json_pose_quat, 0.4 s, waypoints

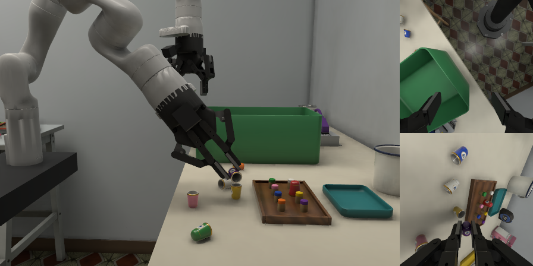R 664 -94 67, 64 -15 -75, 77 14 63, 17. L 572 264 167, 1 -8 -100, -83 55 -5, 85. Camera 654 -689 232, -6 98 -19, 100 6 0
{"right": {"position": [0.664, -0.094, 0.067], "rotation": [0.306, 0.634, 0.689, 0.172], "gripper": 0.017}, "left": {"position": [0.572, 0.264, 0.167], "rotation": [0.012, 0.473, -0.880, 0.037], "gripper": 0.085}}

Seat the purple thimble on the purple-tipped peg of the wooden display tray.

{"right": {"position": [0.696, -0.114, 0.066], "rotation": [0.264, 0.770, 0.491, 0.311], "gripper": 0.011}}
